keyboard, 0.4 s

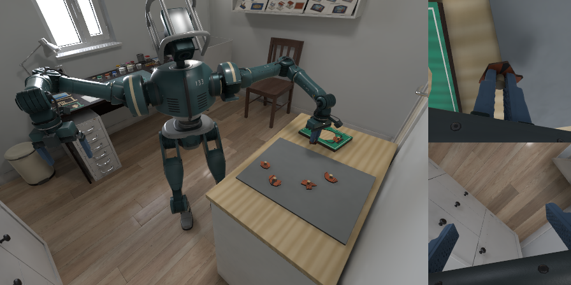R -504 445 524, 0 100 0, 97 0 25, 110. L 467 657 840, 0 100 1, -93 0 -38, 11. Base. Camera 732, -3 61 79, 100 5 0

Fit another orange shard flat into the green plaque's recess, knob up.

L> d35 w31 q37 x11
